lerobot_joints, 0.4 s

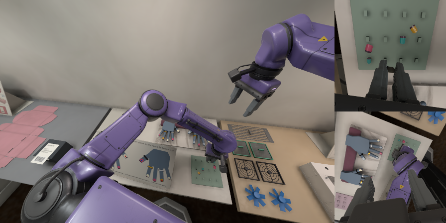R joints 138 23 62 83 97 112 -122, 498 -97 423, 0 0 -100, -71 -71 0, 60. L joints 101 -7 59 82 -52 -74 108, 430 -93 78, 0 3 -100, -13 99 3, 14. Torso joints 809. Base. Camera 124 31 706, 63 27 -73, 40 -92 0
{"right_j1.pos": 138.1, "right_j2.pos": 23.0, "right_j3.pos": 62.0, "right_j4.pos": 83.0, "right_j5.pos": 96.9, "right_j6.pos": 112.2, "right_j7.pos": -122.3, "right_grip.pos": 64, "left_j1.pos": 100.8, "left_j2.pos": -6.5, "left_j3.pos": 59.0, "left_j4.pos": 81.5, "left_j5.pos": -52.4, "left_j6.pos": -73.5, "left_j7.pos": 108.4, "left_grip.pos": 15, "t1.pos": 809.3, "forward.pos": 0.0, "left.pos": 0.0, "turn_left.pos": 0.0}

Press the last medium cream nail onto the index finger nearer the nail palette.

{"right_j1.pos": 138.1, "right_j2.pos": 23.0, "right_j3.pos": 62.0, "right_j4.pos": 83.0, "right_j5.pos": 96.9, "right_j6.pos": 112.2, "right_j7.pos": -122.3, "right_grip.pos": 64, "left_j1.pos": 98.9, "left_j2.pos": 1.6, "left_j3.pos": 64.4, "left_j4.pos": 83.9, "left_j5.pos": -57.1, "left_j6.pos": -82.5, "left_j7.pos": 70.9, "left_grip.pos": 10, "t1.pos": 809.1, "forward.pos": 0.0, "left.pos": 0.0, "turn_left.pos": 0.0}
